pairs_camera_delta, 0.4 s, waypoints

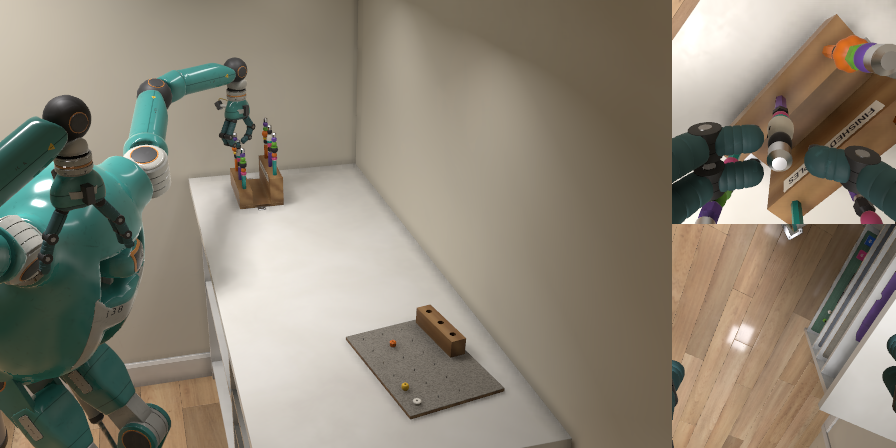R -422 46 1314, -1 90 43, 72 -29 63, 126, tips 0 -75 146, 12 74 147, -12 74 147. L -297 -242 2386, 0 90 43, 58 -35 74, 23, tips 0 20 129, 12 -19 130, -12 -19 130. Base. Camera 1772, 0 -90 -43

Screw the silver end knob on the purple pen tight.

R: position x=-1 y=+0 z=+0 rotation rx=-0.2 ry=+0.2 rz=+0.0 | L: position x=-4 y=-1 z=+1 rotation rx=+0.2 ry=-47.5 rz=-22.5 grip=+1 thumb thumb_x=+0 thumb_y=+0 thumb_z=+0 index index_x=+0 index_y=+0 index_z=+0 middle middle_x=+0 middle_y=+0 middle_z=+0 | base forward=-1 left=+1 turn_left=+0.0
